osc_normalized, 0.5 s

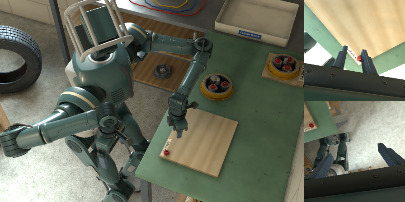R 260 -325 335, 0 0 -100, 0 -100 0, 110. L 367 14 92, 0 1 -100, 69 -72 0, 34. Base. Camera 730 -944 1500, -29 58 -76, 90 43 -2

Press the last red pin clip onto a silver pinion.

[0.000, 0.000, 0.000, 0.000, 0.000, 0.000, -1.00, -0.086, -0.398, -0.144, 0.000, 0.000, 0.000, 0.39, 0.000, 0.000, 0.000]
